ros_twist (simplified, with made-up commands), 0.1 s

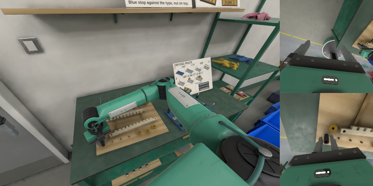R 489 -26 45, 0 0 -100, 15 -99 0, 26. L 553 289 263, 0 0 -100, 0 -100 0, 110. Base. Head -32 38. Camera 129 -44 622, 67 -41 -62, -53 -85 0

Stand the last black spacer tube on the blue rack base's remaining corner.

right_twist: {linear: {x: 0.000, y: 0.000, z: 0.000}, angular: {x: 0.00, y: 0.00, z: 0.00}}
right_gripper: {position: 0.008}
left_twist: {linear: {x: 0.000, y: 0.000, z: 0.000}, angular: {x: 0.00, y: 0.00, z: 0.00}}
left_gripper: {position: 0.110}
cmd_vel: {linear: {x: 0.000, y: 0.000}, angular: {z: 0.00}}
head: {pan: 0.00, tilt: 0.00}
